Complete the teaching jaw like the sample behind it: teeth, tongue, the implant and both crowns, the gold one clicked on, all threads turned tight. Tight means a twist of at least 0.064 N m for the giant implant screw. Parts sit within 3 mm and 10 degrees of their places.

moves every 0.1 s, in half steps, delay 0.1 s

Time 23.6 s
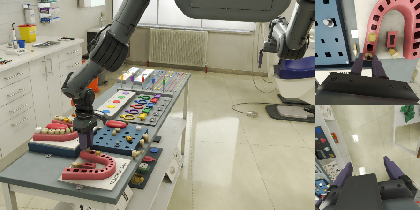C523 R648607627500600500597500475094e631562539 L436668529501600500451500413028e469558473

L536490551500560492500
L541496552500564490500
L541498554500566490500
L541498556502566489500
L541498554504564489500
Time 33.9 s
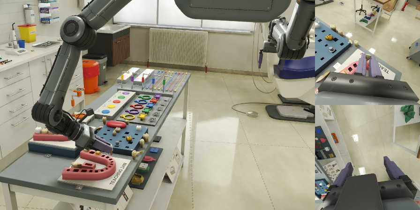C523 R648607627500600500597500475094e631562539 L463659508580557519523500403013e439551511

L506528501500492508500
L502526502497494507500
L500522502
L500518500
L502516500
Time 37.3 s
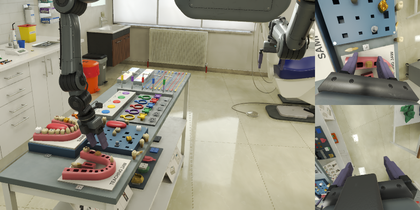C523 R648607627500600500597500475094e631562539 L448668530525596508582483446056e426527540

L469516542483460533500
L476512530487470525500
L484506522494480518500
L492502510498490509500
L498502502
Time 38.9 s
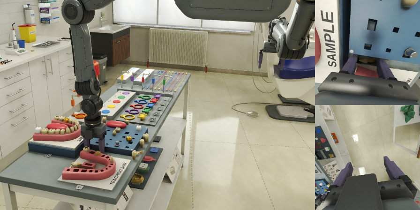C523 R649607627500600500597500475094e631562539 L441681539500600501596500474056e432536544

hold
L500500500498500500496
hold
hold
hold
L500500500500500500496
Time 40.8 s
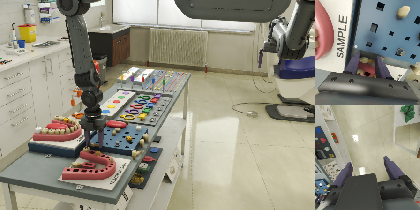C523 R648607627500600500597500475094e631562539 L441671540500600500599500487046e427527544

L508494517500432500500
L506494517500430500500
L505494515500430500500
L506496517500432500500
L506496517500432500500
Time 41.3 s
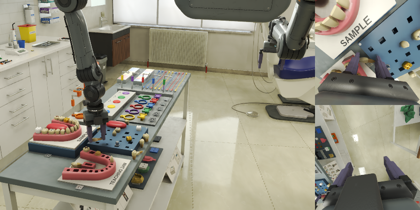C523 R648607627500600500597500475094e631562539 L443668545500600500584500554046e426524543

L506496517500432500500e501498506
L506496517500432500500
L508496517500436500500
L505496511500450500500
L504496507500466500500
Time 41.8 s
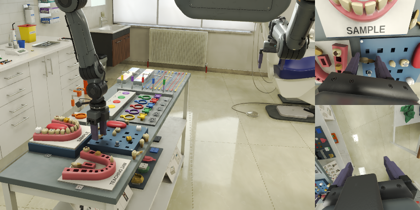C523 R649607627500600500597500475094e631562539 L445667549500600500537500593046e426524544

L501498504500482500500
hold
hold
hold
hold
L500512500
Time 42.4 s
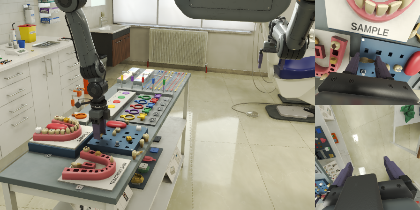C523 R649607627500600500597500475094e631562539 L445667550500600500526500596046e426524544

L500524500
L502528500
L502526500
L500520500
L500516500
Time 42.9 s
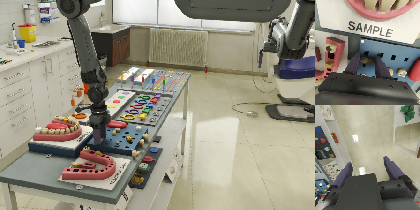C523 R649607627500600500597500475094e631562539 L446673550500600500527500596046e429530544

hold
L500502502
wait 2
L500500500500500500510
L500500500500500500508
hold
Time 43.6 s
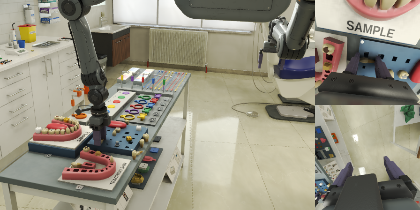C523 R649607627500600500597500475094e631562539 L446674550500600500527500596046e429531544

hold
hold
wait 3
L500482500500496500500
L500466500502490500496
L498464500510472498500
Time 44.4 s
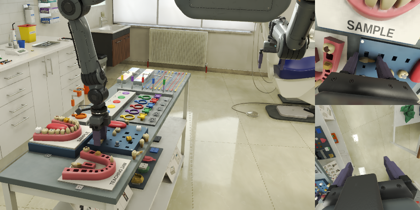C523 R649607627500600500597500475094e631562539 L446673550500600500525500597054e428529544

L502472498515450495500
L501480494516440490500
L501486496518436488496
L502488498517436486500
L502488498517438484496
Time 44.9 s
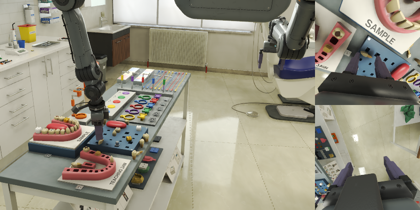C523 R648607627500600500597500475094e631562539 L445666550503599513480487597046e425523540

L500486498516438480500
L501486496514438478496
L501488496513438477500
L502488498515438476496
L499488496515442474500
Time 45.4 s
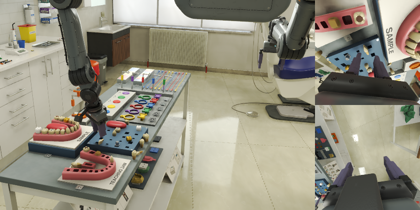C523 R649607627500600500597500475094e631562539 L446662549508595530427485566038e423523535

L501488496512446473496e502510489
L500490498509456477500
L500494502507470484496
L500498500504486491500
hold
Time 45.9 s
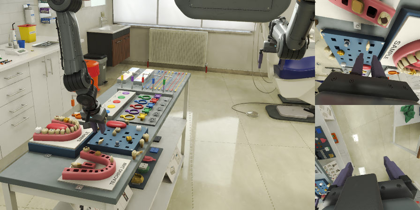C523 R649607627500600500597500475094e631562539 L446659548511589544403500525026e424525532

hold
hold
hold
L500508502506500499497
L501518504514502497497
L503530503523502495500
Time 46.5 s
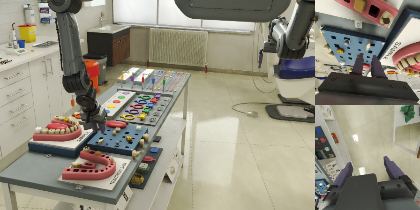C523 R648607627500600500597500475094e631562539 L446661549512587548403500525026e425529530

L503538505529502493500
L504538501525504492500
L502532502518502496500
L498526502
L500522502
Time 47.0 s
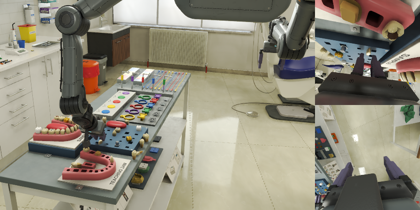C523 R649607627500600500597500475094e631562539 L446669549518575563404500527023e433544521

L498510502500500500500
L500504500
hold
L500500500500500500496
hold
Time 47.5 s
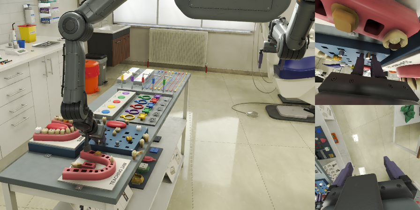C523 R649607627500600500597500475094e631562539 L447672550518575564404500527023e435547519

hold
hold
L500500500500500500496
hold
L500500500500500500496
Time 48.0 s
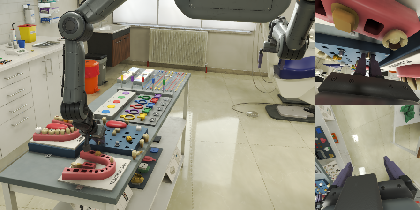C523 R649607627500600500597500475094e631562539 L447672550518575564404500527015e435547519

hold
L500500500500500500497
hold
L500500500500500500497
L500500500500500500497
L500500500500500500497
L500498500500500500497
L500484498500502502497
L501468496501506506497
L505466485506520517497
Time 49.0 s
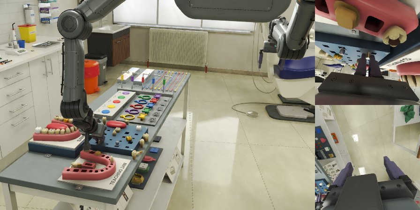C523 R649607627500600500597500475094e631562539 L447670549518575564404499528013e434546520

L510474473509534531506
L513484466511542541500
L513490466512546544500
L514494464512546544500
L514494464512546542500e511514493
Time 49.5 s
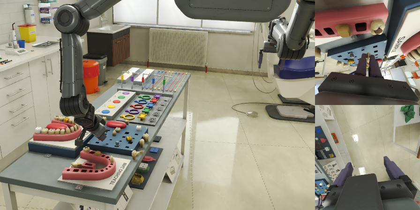C523 R648607627500600500597500475094e631562539 L449664542516575565426466558013e432542520

L514492464512546544500e511514495
L513492466512546544500
L512494464512546544500
L512494464510548545500
L514492464510546545500
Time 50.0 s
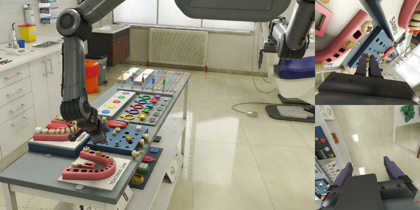C523 R649607627500600500597500475094e631562539 L453662531513574566483436575013e435546517

L514492464511546547500e505504468
L514494464511546547500e503500458
L512494464510546545500e505498458
L513492466510546545500e505496458
L514492464509546547500e506494454
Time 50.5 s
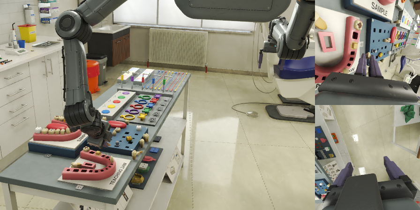C523 R649607627500600500597500475094e631562539 L457660521511572568543435562013e436546507

L512492462509546547500e506494454
L512494464508546545500e508494453
L513494466509546547500e510494455
L514492464509546547500e513496456
L514492464509544547500e515498460
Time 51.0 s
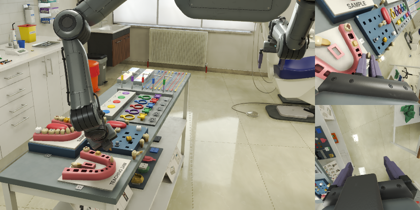C523 R649607627500600500597500475094e631562539 L461658511509571569588461529013e438545494

L512492464507544548500e513496460
L513494466506544546500e513492458
L511496469505540542500e516494462
L507508478505528530500e520502471
L504518489501514514500e520510481
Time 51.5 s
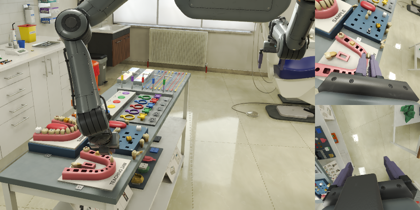C523 R649607627500600500597500475094e631562539 L464657502507570571600498493013e443544484

L502514498501506506500
hold
hold
hold
hold
L500516500497502505500
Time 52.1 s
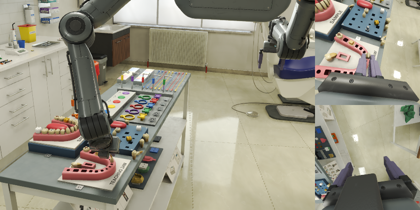C523 R648607627500600500597500475094e631562539 L464659502507570571599500490013e444545483

L500532502494504510500
L501532504494502510500
L498526502495502507500
L498522500
L500518498
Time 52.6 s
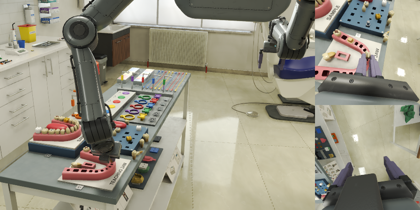C523 R648607627500600500597500475094e631562539 L464666503504573568599507487013e448549483

L500518500
L500516500
L500510500
hold
hold
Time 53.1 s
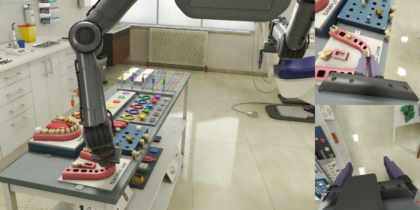C523 R649607627500600500597500475094e631562539 L464670502504573568599506487013e451552482

hold
L498500500500500500510
L498500500500500500506
hold
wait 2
L502500500
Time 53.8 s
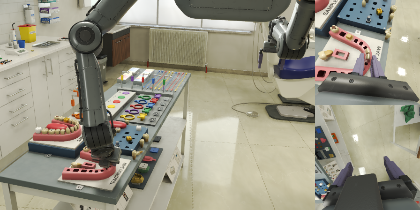C523 R648607627500600500597500475094e631562539 L464670503504573568599506487023e451551482

hold
hold
hold
hold
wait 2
L500482500
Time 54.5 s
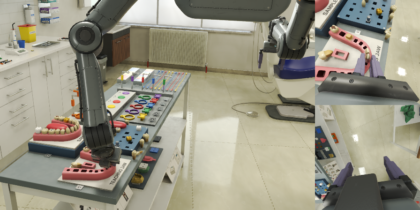C523 R649607627500600500597500475094e631562539 L464670503504573568599506487019e451551482

L500464502500498498500
L502454508496490493500
L510456516492480483500
L516472525488468472500
L519494530482458465500
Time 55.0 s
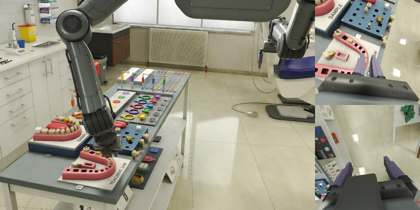C523 R648607627500600500597500475094e631562539 L466660506503577564600494502019e439542487

L524506535479452464500
L524508535480448466500
L524508534480448468500
L524508534481448470500
L523508536481446471500
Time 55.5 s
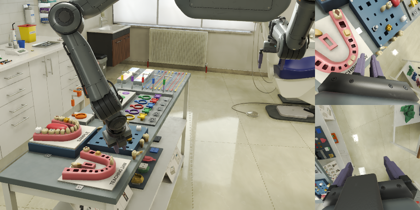C523 R648607627500600500597500475094e631562539 L472662515502587550580469551019e434538494

L524508534479444472500
L522508534480444474500
L522508534480444476500
L524508534481442478500
L524508534481442480500
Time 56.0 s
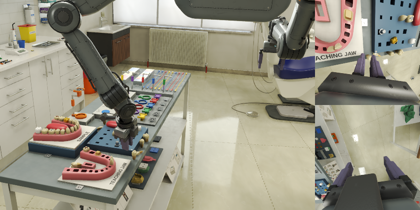C523 R649607627500600500597500475094e631562539 L478664523501594535539467586019e432537498

L524508532480442482500
L524508532480440484500
L523508536481438488500
L524508534481438490500
L524506534479438490500
